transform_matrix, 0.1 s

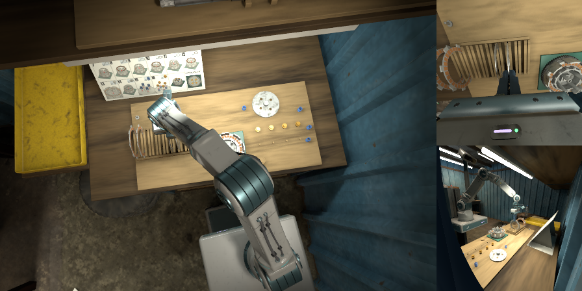R 553 217 148, 0 0 -100, -10 -100 0, 2. Base. Camera 284 122 1128, 18 -5 -98, -23 -97 0
matrix: 0.995 -0.096 -0.004 0.553 -0.096 -0.995 -0.001 0.217 -0.004 0.001 -1.000 0.148; gripper: 0.002
base: 0.000 0.000 0.000

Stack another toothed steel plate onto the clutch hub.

matrix: 0.998 -0.068 0.010 0.546 -0.067 -0.994 -0.083 0.212 0.016 0.082 -0.997 0.176; gripper: 0.000
